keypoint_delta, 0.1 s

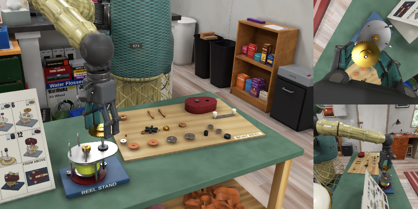R -153 457 821, 0 100 0, -76 0 65, 70. Camera 631, 1 42 91, 100 -2 0

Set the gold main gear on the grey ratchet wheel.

R500504501493501505507501493
